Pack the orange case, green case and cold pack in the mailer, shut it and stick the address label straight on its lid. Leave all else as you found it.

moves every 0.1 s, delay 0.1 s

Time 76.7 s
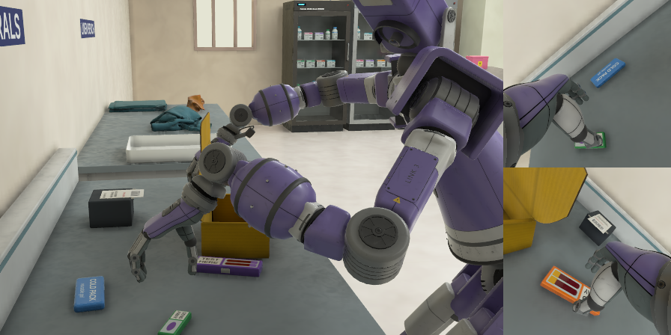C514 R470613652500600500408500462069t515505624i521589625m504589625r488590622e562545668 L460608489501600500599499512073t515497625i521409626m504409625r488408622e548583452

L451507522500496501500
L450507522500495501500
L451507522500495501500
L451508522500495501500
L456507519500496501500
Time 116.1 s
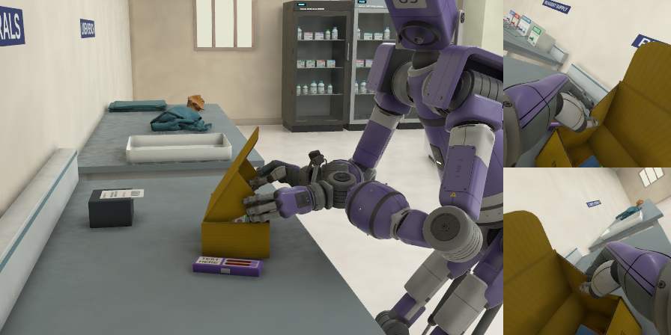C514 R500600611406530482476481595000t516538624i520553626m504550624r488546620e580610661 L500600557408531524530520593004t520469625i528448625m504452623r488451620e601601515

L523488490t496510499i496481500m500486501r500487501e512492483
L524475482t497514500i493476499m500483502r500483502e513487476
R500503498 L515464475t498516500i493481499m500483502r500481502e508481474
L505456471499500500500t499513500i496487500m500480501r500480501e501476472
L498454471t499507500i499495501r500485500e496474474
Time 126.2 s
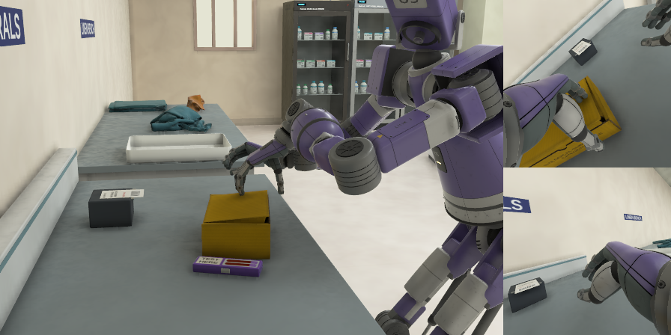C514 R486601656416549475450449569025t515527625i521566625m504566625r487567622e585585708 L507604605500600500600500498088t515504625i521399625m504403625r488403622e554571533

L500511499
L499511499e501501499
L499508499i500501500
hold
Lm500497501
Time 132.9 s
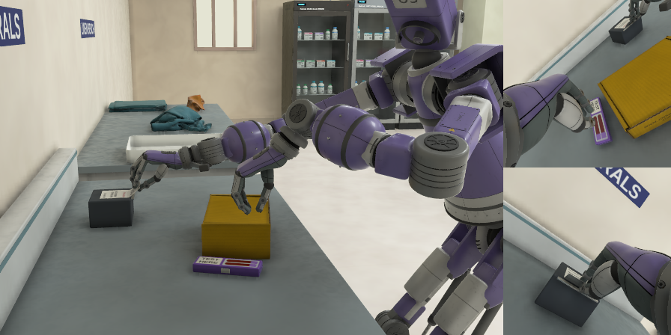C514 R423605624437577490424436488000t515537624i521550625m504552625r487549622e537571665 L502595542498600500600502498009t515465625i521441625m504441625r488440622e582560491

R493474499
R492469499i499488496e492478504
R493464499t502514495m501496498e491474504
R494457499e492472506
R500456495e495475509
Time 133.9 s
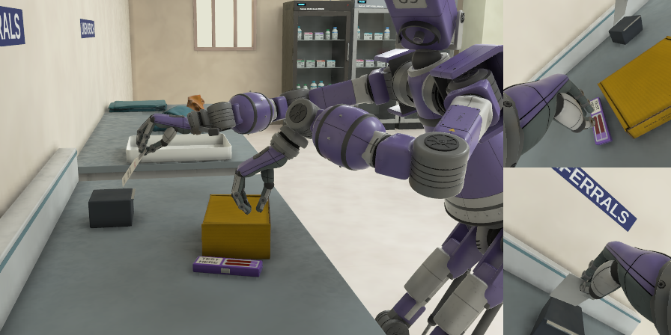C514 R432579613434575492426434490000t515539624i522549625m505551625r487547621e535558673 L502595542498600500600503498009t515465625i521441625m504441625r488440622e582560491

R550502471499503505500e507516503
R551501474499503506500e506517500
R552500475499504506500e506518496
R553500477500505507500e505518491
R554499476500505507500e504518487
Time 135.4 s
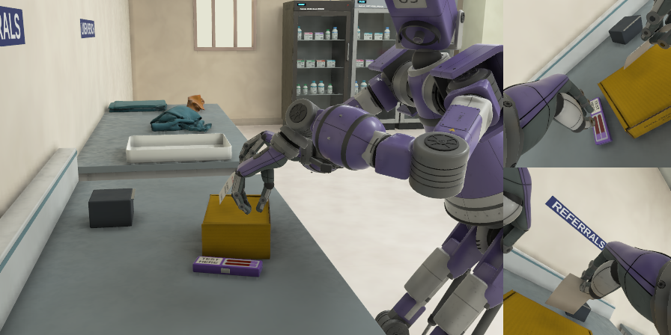C514 R497582582418557501443418501000t515539624i522549625m504551625r487547621e543583657 L502595542498600500600502498009t515465625i521441625m504441625r488440622e582560491

R495505500497505500500e506509492
R492510500495509500500t503514495i497490496m500494497e512518486 L499500502
R495518500495508499500e518523487 L492500513
R501522500497504500500e519522493 L483500525500500499500
R509524500e518519498 L470499534e463502528
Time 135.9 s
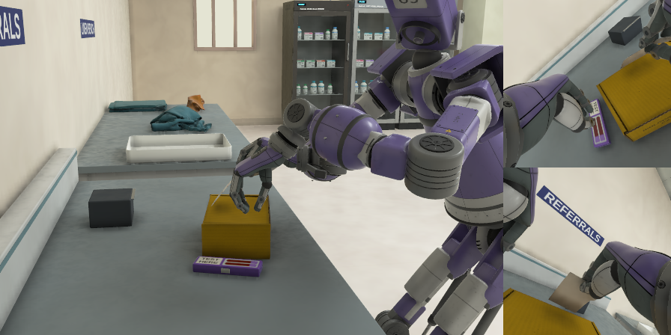C514 R495587582419558506442419511000t515539624i519549625m504550624r487547621e547589653 L500595546498600500600502498009t515465625i521441625m504441625r488440622e581561492

R514522500e518518500 L463499535e461500534
R516523500500500500500e521519500 L463500540e461500539
R514524500 L471505544
R511524500 L483510549500500500500
R508522500 L493514550
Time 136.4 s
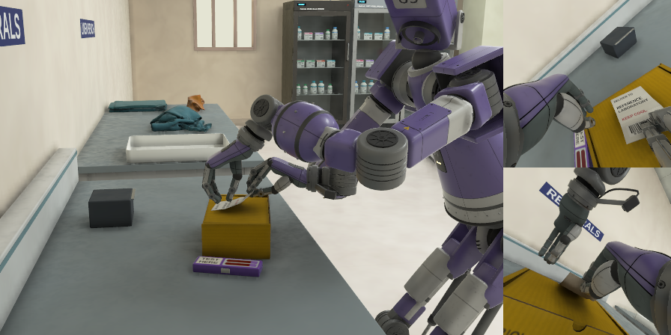C514 R502599582419558506443419512000t515539624i519549625m504550624r487547621e557598652 L484596566499600500600501498009t515465625i521441625m504441625r488440622e562562510

R505515500 L498514545
R503507500 L499512536
Ri501490496m500497498r501497499 L500506520
hold
R499500500 L500500500
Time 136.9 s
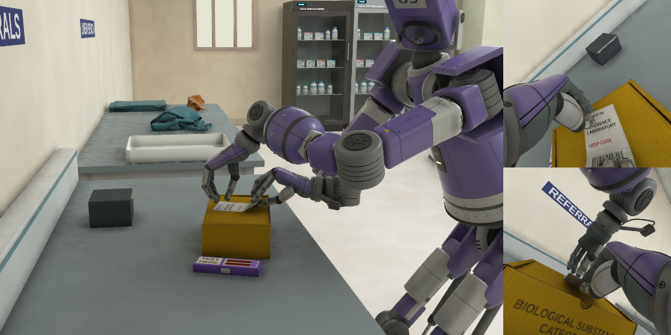C514 R504604582419558506443419511000t515538624i520549625m504549624r487547622e560600653 L483602584499600500600501498009t515465625i521441625m504441625r488440622e555566524

L500500500
hold
Rt501515494
hold
R499500499
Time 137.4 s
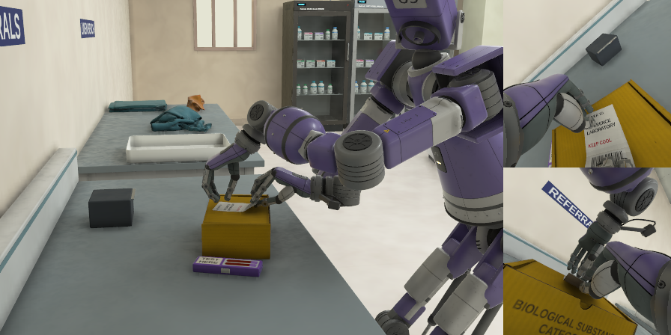C514 R504604582419558506443419511000t516538624i522549625m504549624r487547622e560600653 L483602584499600500600501498009t515465625i521441625m504441625r488440622e555566524

hold
hold
hold
L501500492500505500500e503496490
L502500485500512500500
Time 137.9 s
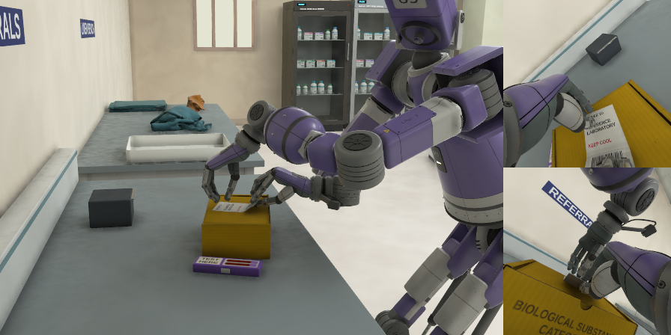C514 R503604582419558506443419511000t515538624i522549625m504549624r487547622e560600652 L483602584499600500600501498009t515465625i521441625m504441625r488440622e555566524

L503500479500516500500
L504500478500518499500
L504501476500519499500
L504501476500519499500
L504501477500518499500
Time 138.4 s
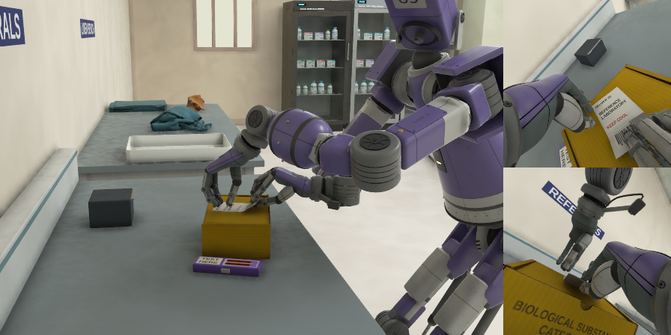C514 R503604582419558506443419511000t515538624i522549625m504549624r488547622e560600652 L485602573500600500595500468009t515465625i521441625m504441625r488440622e560564513

L503501479500517500500
Rr501497498 L502508486500512500500
L501514492500506500500
L500514498
L500511499
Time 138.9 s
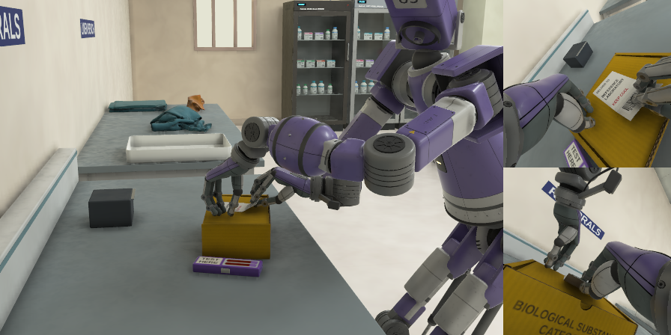C514 R503604582419558506443419511000t515538624i522549625m504549624r488546621e560600652 L486606565500600500586500449009t515465625i521441625m504441625r488440622e565564507

R499499500 L500506500
R499498500
R499497500
R499497500 Lt501500500
R499496500 Li500499501
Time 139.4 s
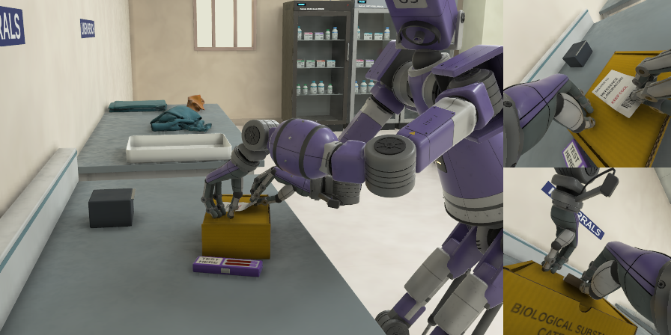C514 R503603582419558506443419511000t515538624i522549625m504549624r488545620e560600653 L486606565500600500586500449009t515466625i521442625m504441625r488440622e565565507

R499495500r499500500
R498495500 Lt501499500i500498501
R498495500
hold
hold
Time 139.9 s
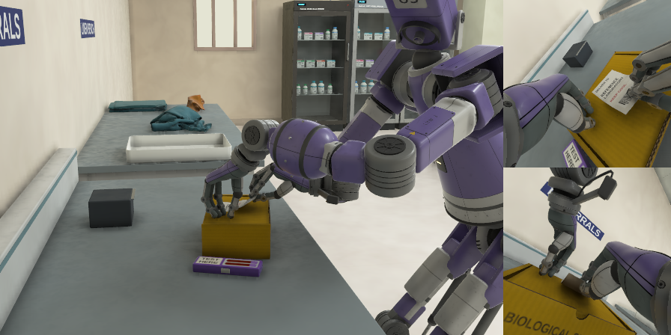C514 R503601583419558506443419511000t515538624i522549625m504549624r487545620e559600653 L486606565499600500586501449009t515466625i521443625m504441625r488440622e565565507

Li501497500
Lt501498499i501496500
hold
R498497500 Li500497501
R497494500
R496492500 Lt501497499i499499500
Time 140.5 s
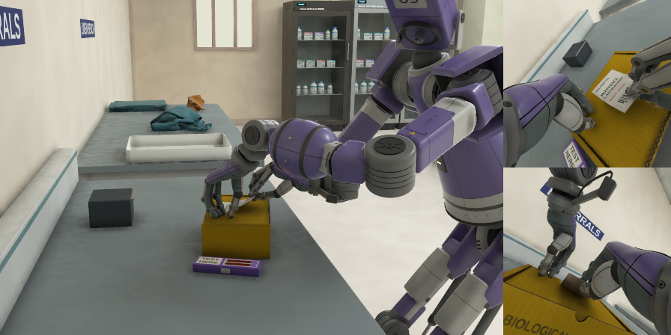C514 R502600583419558506443419512000t515538624i522549625m504549624r487545620e559600653 L486606565499600500586501449009t515465624i521441625m504441625r488440622e565565507

R495492500 Lt501493498i499502499m500501499
R496492500e494495500 L501506499t501490497i500503499m500502499
R497493500 Lt501491497i500504499
R498495500 Lt500493498i500505499m500502500
R497496500 Lt500497499i500504499
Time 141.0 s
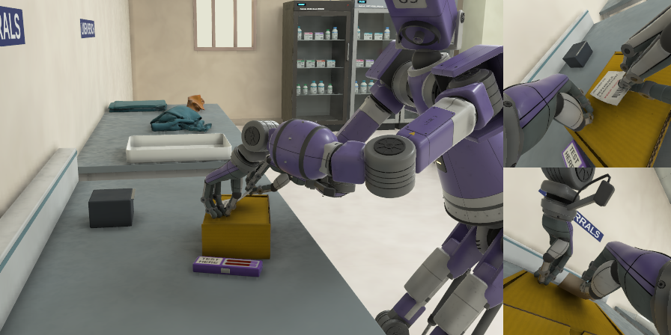C514 R500596583419558506443419512000t515539623i522549625m504550624r487545620e557598653 L486606565499600501586501449000t516455621i521443624m504443624r488440622e565565507

R498496500 Lt499510503i500498501m500498501
R498497500 Lm500497501
R499497500 Li500497502
R499497500 Lm500498501
Lt500502501m500498501
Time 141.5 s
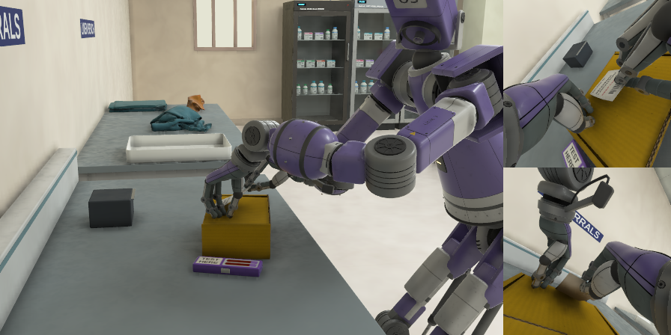C514 R500594583419558506443419511000t515539623i522549625m504550624r487545620e556597653 L486606565499600501586501449007t515464624i521443625m504442625r488440622e565565507

Lm500499501
Li500496501
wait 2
R499501502500498500500 Li500496501
R500502504500495500500
R501504506500493500500 Li500495501
R502506506500493500500 Lt499501500
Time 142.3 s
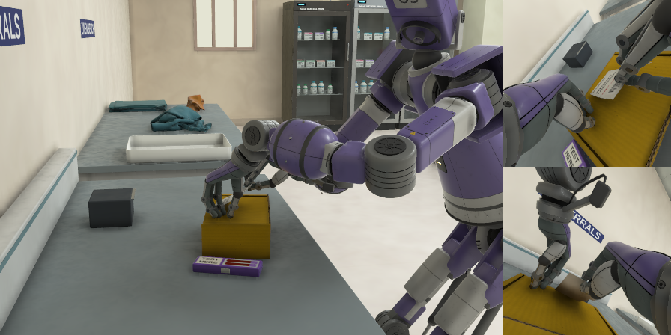C514 R500594584419558503443419510000t515539623i522549625m504550624r487545620e556597655 L486606565499600501586501449008t515465624i521442625m504441625r488440622e565565507

R503508506500494500500
R503509505500495500500
R502507503 Lt499502501i500495502
hold
hold
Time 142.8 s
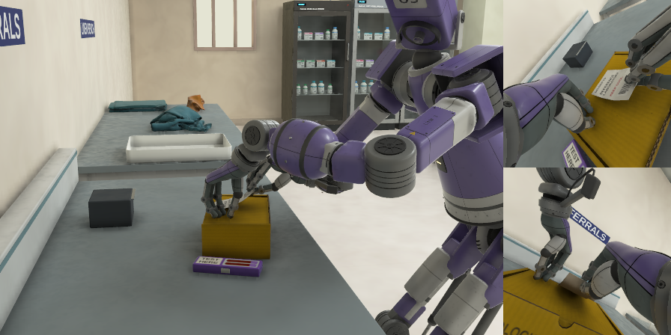C514 R501598586419558496442419504000t515539623i522549625m504550624r487545620e558597663 L486606565499600500586501449008t515465624i521442625m504441625r488440622e565565507

hold
R500504500500499499500
R501508501500498500500 L500505500
R501510502e501500505 L500496502499498499500
R501510501e500500503 L499487507499495499500t500502500i501494501
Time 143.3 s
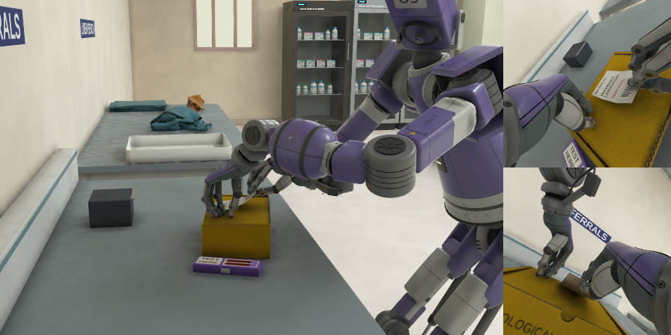C514 R502600586419558494442419503000t515539623i522549625m504550624r487545620e558597664 L486606565500600500586501449009t515465625i521442626m504441625r488440622e565565507

R501509500 L497485516500489500500i501497500e490492508
R502508500 L496491523500485500500t500499500i500503499
R501506500 L496498525500482500500t500499500
R500506500 L495500526500482500500i499504499
L495500526500482501500
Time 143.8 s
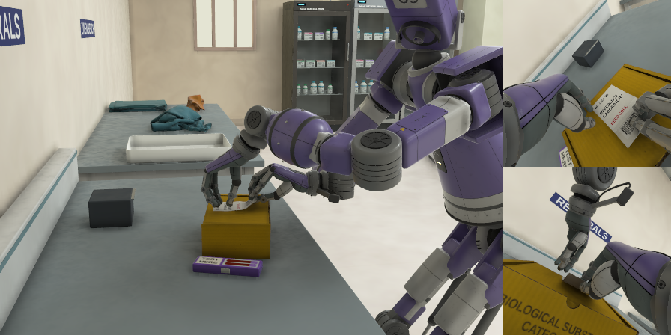C514 R502603586418558494442418503000t515539623i522549625m504550624r487546621e559598664 L484602575500600500595500470010t515466625i521440626m504441626r488440622e560563512

Rt501514495i498489496m501496498r501497499 L495500526500482501500
L496501524500484501500
L496500519500487500500
Ri499491497m500497499 L498500511500492500500
hold
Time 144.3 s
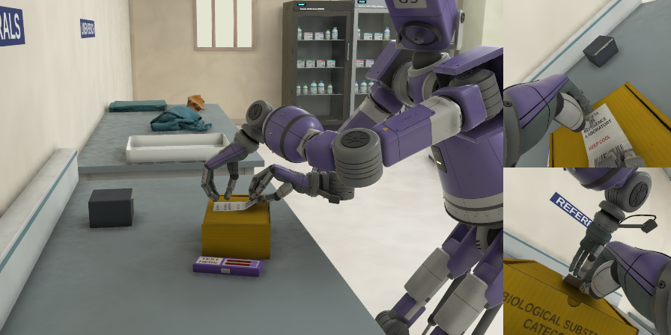C514 R503604586418558494442418503000t515538624i520548625m505549624r487546621e559598664 L482602586499600500600501497010t515466625i521441625m504441626r488440622e554565525

hold
hold
Rt500508497i500496498m500499499r501498499 L500508500
Rt500499500i500499500m501500500r500499500 L500514500
Ri500501500m500501500r500501500 L500514500
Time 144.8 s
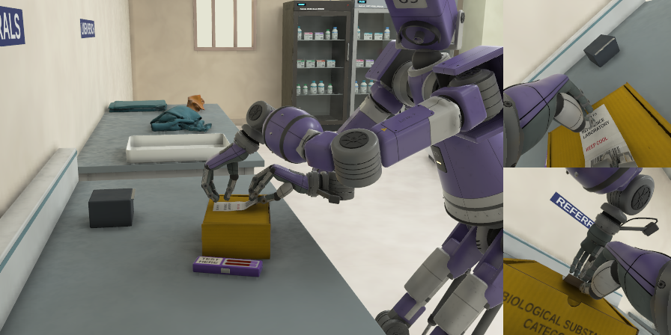C514 R503604586419558494442419503000t515538624i521549625m504550624r487546621e559598664 L482603587499600500600501499010t515466625i521441625m504441626r488440622e553565527

Rt500498500i500501500m500502500r500502500 L499509500
R499500501t500498500i500503500m500503500r500503500 L499507500
R498499501t500497500i500503500m500503500r500503500 L500509500t501499499
R498496500t499492500i500512500m500510501r500507499
R498494500t499491500r500512500
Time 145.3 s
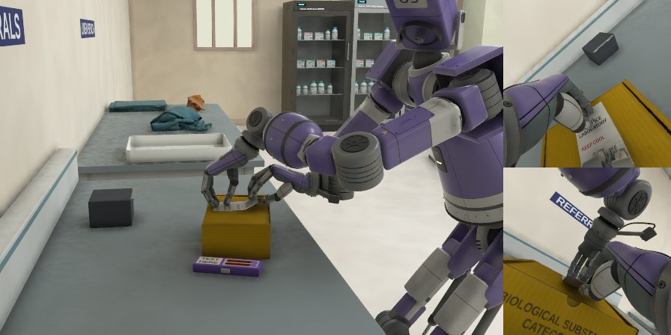C514 R502603587419558494442419503003t516534624i520552625m504553624r487549621e559598665 L482606587499600500600501498010t514466624i521442625m504441625r488440622e554567527

R500495500t499491500r500511500 Lt501498500
R502498500m500503500r500509501 L501508499i501499501m500499500
R504499500
R505499499m500501500
R505499499t499499500 Lt501497499
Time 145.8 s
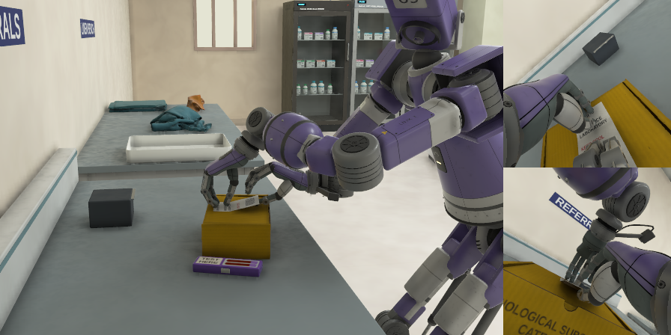C514 R502602587418558494442418503021t515525624i521562625m504562625r487563622e559598665 L482606587499600501600501498010t515467625i521442625m504441625r488440622e554567527

R505499499500499499500
R505498499t499500500 Lt501496499i500498500
R504498500t500502500
R502500500t500504500 Lt499500500i500497500
Rt501506500 Li500497501
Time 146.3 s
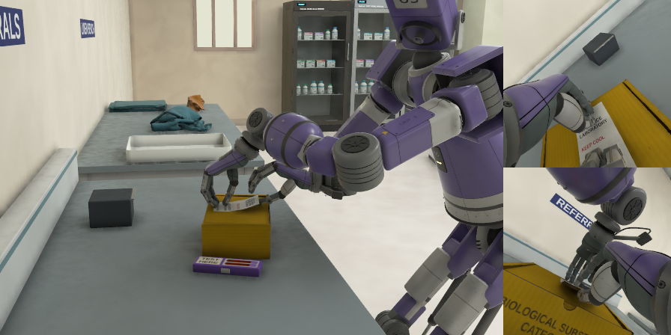C514 R504601586419558494442419503021t514526624i521562625m504562625r487563622e559598665 L482606587498600501600502499007t516464624i521442625m504441625r488440622e554567527

R501500500 Lt499501501m500501501
L501508500t500499500i500499500
Lt500494498i500502499m500501499
R500500500 Li500503499m500502499
Lt500496499i500502500m500501500
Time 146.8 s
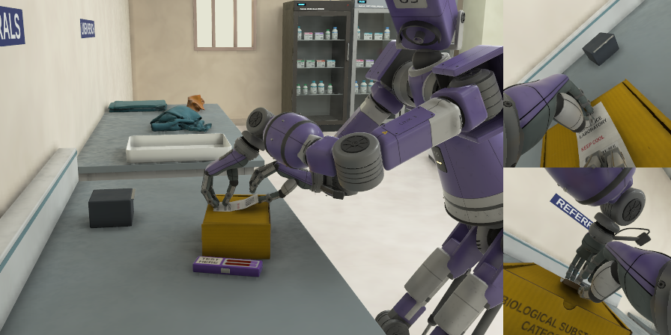C514 R505601586419558494442419503016t515531624i521562625m504562625r487563622e560598665 L482606587498600501600502498005t515463624i521442624m504442624r488440622e554567527

Lt500496499i500502500
L500500500500500500500t500497499
hold
Li500501500
L500501500t500499500
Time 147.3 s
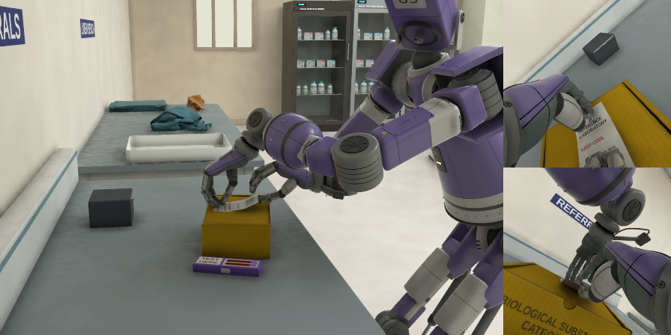C514 R505601586419558494442419503016t515531624i521562625m504562625r487563622e560598665 L482606587498600501600502499000t516457622i521445624m504443624r488440622e554568527

hold
R503500500 Lt500500501
R513498501 Lt500505501i500496500m500496500r500497500
R520495507 L501498500t500513502i500490501m500491501r500493500
R513492521 L503490500499500499500t500517502i500487502m500490501r500491500
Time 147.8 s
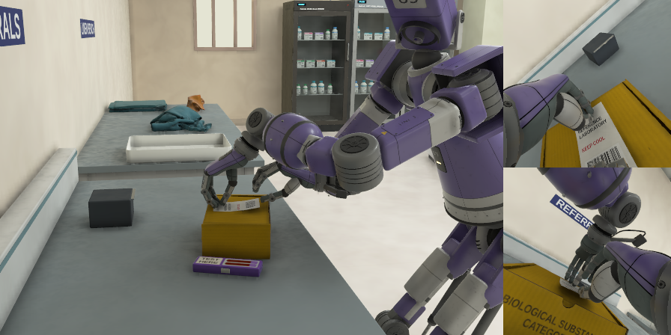C514 R508600587419558494442419503016t515531624i521562625m504562625r487563622e560599665 L482606587498600501600502498001t515459623i521444624m504442624r488439622e554568527

R501491535e501489535 L508484499i500489501m500491501
R492490544e500483544 L519485500500500500500i500495500
R489490545e503480545 L529493499500500501500
R489491545e506478545 L533500499
R489491544e508475544 L529506499
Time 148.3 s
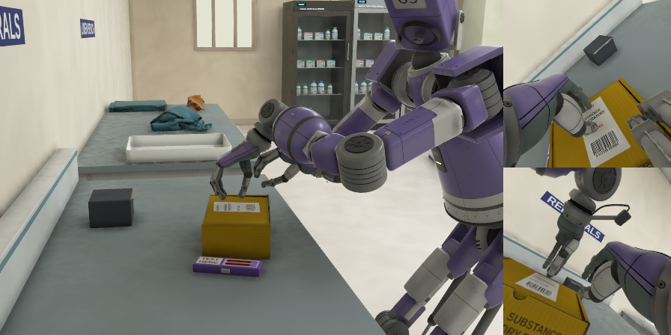C514 R507596606419558494441419503016t515531624i521562625m504562625r487563622e562593682 L491601586498600500600502498028t515475625i521432625m504431626r488431622e556567523

R488491545e510472543 L518514500500500500500
R489491543e511470540 L506517500
R490492538 L501516501
R492494530 L499511500
R496496516
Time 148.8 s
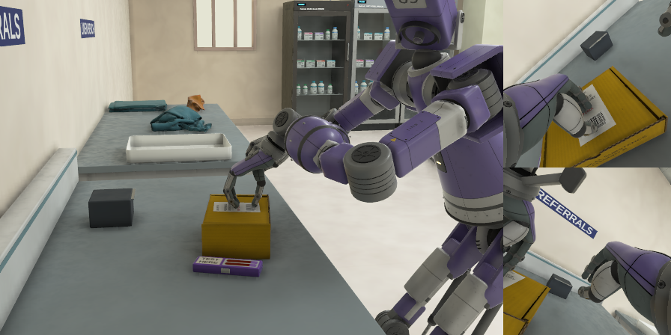C514 R502592626419558494441419503016t515531624i521562625m504562625r487563622e567579703 L497606586497600500600503498029t515475625i521432625m504431625r488431622e559571520

hold
hold
hold
L500507500500500498500
L500507500500500496500
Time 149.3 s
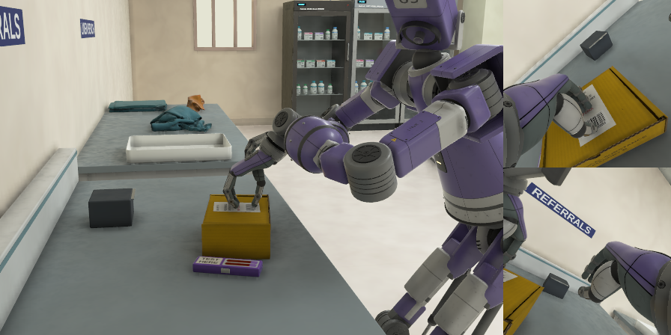C514 R502590630419558494442419503016t515531624i521562625m504562625r487563622e569576707 L497606587498600500600502498029t515476625i521432625m504431625r488431622e559571520

L500507500
Li500499501
Li500498501
Lm500498501
Rt500496500i500504500m500504500r500504500 L501505500t500502500i500495501m500496501r500498500
Rt500490500i500510500m500510500r500509500 L501494499t500508500i500488501m500489501r500492500
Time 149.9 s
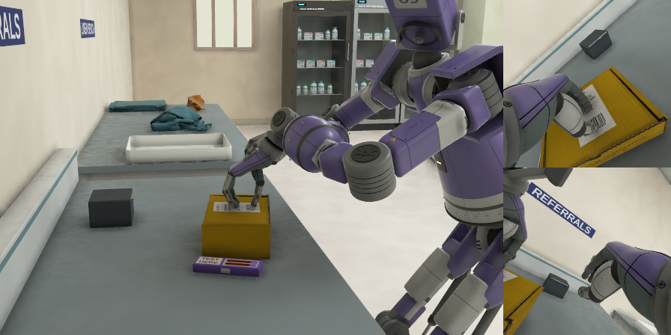C514 R502590630419558494442419503016t515531624i521562625m504562625r487563622e569576707 L497606587499600501600501499028t515475625i521432625m504432625r488431622e559571521

Rt500485500i500515500m500515500r500514500 L501481498t500513499i500480500m501484500r500488500
Rt500483500i500517500m500517500r501515500 L502469491t500517499i500480499m500481499r500483500
Rt500482500i500518500m500518500r501517500 L507465483t500518500i500484499m500483499r500484500e500481485
Rt500482500i500518500m500518500r500517500 L511468471t500519500i500486500m500484500r500482499e507482475
Rt500481500i500517500m500518500r500517500 L514474463t500517499i500489500m500484500r500482499e515485469
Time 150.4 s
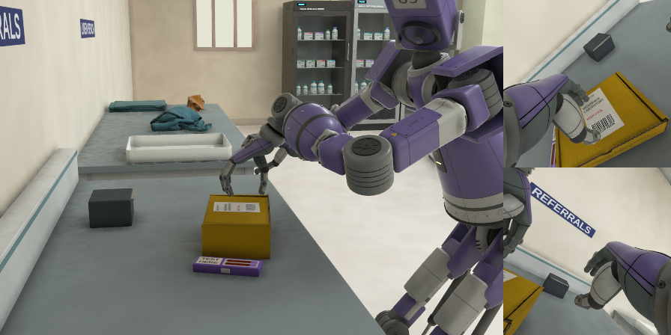C514 R501590630419558494442419503055t515512624i521582625m504582625r488581622e569576707 L498596583501600500600499498067t515493624i521410625m504411625r487413622e558566518

Rt500483499i500517499m500518500r500516500 L515480460t500514498i500492500m500488500r500488500
Rt500487498i500512499m500513500r500514500 L515481460t500508499i500494499r500493500
Rt500493499 L513485466i500496499m500497500r500496500
L510488473
L506493485
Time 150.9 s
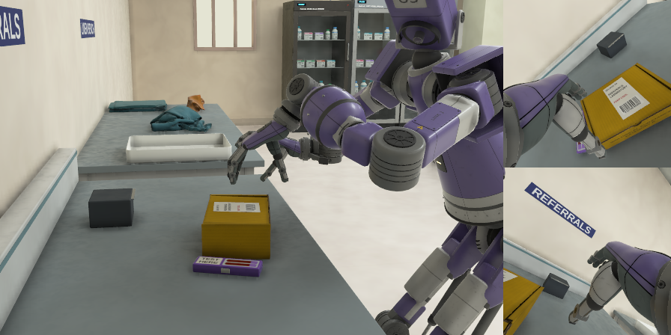C514 R501590630419558494442419503096t515490623i521605624m504605625r488604622e569576707 L505585565500600500600500498096t515512623i521396625m504395625r487395622e568560502

hold
hold
L499500500
hold
hold
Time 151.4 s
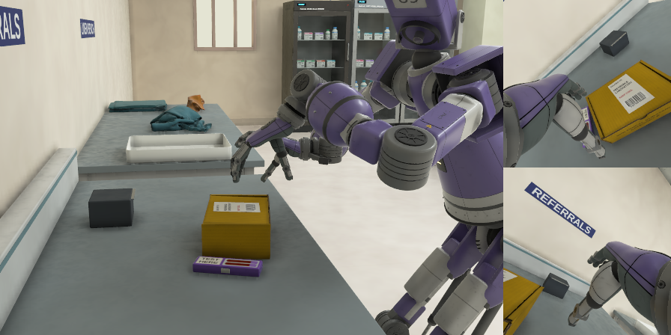C514 R501591630419558494442419503096t515488623i521606624m504606625r487606622e569576707 L507583560501600500600499498096t515512623i521395624m504394625r487393622e570559499

L500500500
hold
hold
hold
hold
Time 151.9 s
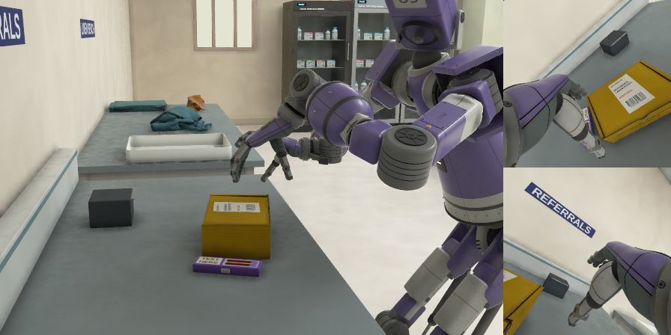C514 R501590630419558494442419503096t515488623i521606624m504606625r487606622e569576707 L507583560501600500600499498096t515512623i521395624m504394625r487393622e570559499

hold
hold
hold
hold
hold
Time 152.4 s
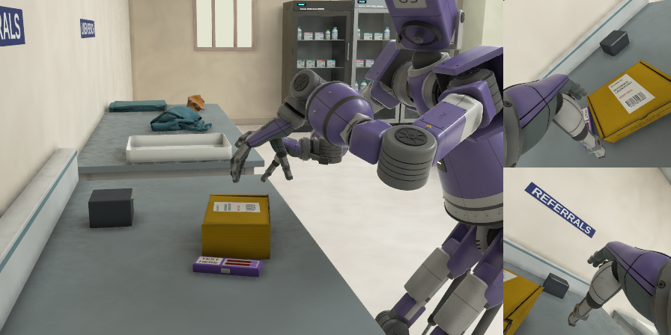C514 R501590630419558494442419503096t515488623i521606624m504606625r487606622e569576707 L507583560501600500600499498096t515512623i521395624m504394625r487393622e570559499

done
